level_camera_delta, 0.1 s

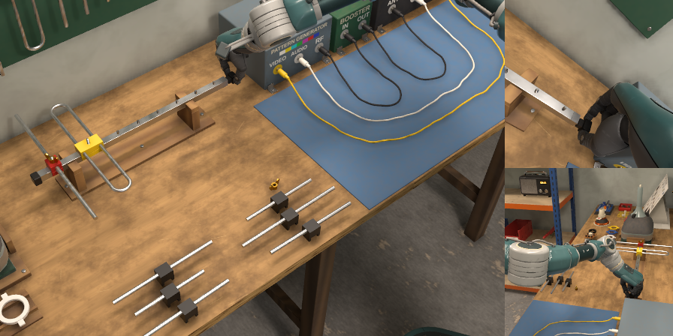R -42 1015 1138, -1 100 1, -62 -2 79, 5, tips 15 33 124, 16 62 125, 6 45 62, -10 43 56, -22 41 51. Base. Camera 1086, 0 76 65, 100 0 0

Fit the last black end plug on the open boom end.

R495500496500500500495t502513496i502489496m500500500r500500500l501499500 B500500500
